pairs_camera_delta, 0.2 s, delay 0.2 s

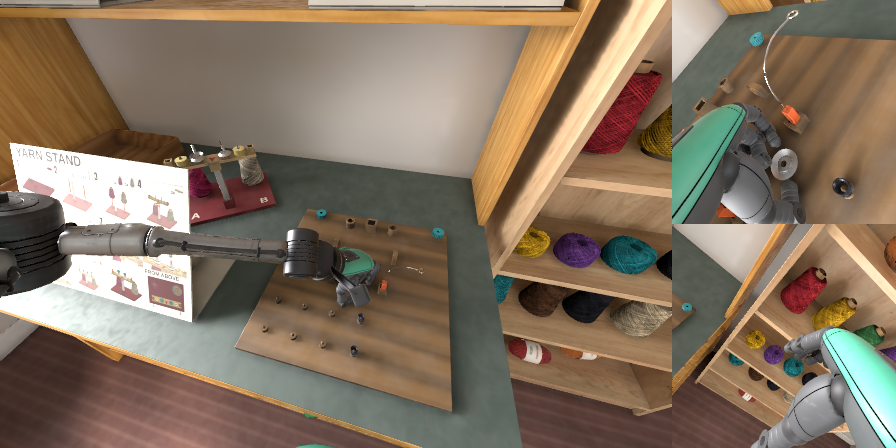R 430 -51 145, 2 72 70, 21 -68 70, 96, tips 15 -12 123, 21 106 124, 4 106 125, -13 107 122, -28 104 102. L 50 146 569, 8 75 65, -71 50 -49, 24, tips 16 -20 107, 16 -75 108, 6 -44 74, -10 -41 66, -21 -40 59. Base. Head 12 39. Camera 509, -2 -72 -70

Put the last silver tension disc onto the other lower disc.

R: position x=+0 y=+0 z=+0 thumb thumb_x=+0 thumb_y=+0 thumb_z=+0 index index_x=+0 index_y=+0 index_z=+0 ring ring_x=+0 ring_y=+0 ring_z=+0 | L: position x=+0 y=+0 z=+0 grip=-8 thumb thumb_x=+1 thumb_y=-4 thumb_z=+0 index index_x=+1 index_y=+9 index_z=+0 middle middle_x=+0 middle_y=+0 middle_z=+0 ring ring_x=+0 ring_y=+0 ring_z=-1 little little_x=+0 little_y=+0 little_z=+0 | base forward=+0 left=+0 turn_left=+0.0 | head pan=+0.1 tilt=+0.0
